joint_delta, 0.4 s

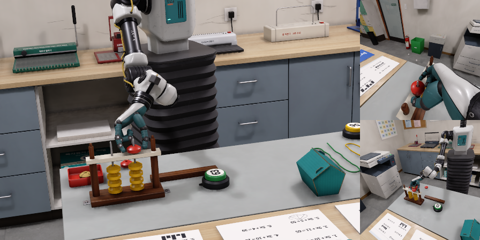R joints 34 7 66 -35 -69 106, 633 -408 958, 58 -5 -81, -5 -100 3, 33, tips 15 13 124, 15 80 125, 6 43 74, -10 41 64, -21 39 59. Torso joints 412. Base. Camera 2211 -931 1590, -87 37 -32, 41 91 -6

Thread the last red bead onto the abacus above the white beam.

R455505611522443459501t499499500i500500500m500500500r500500501l500500501 B500500500
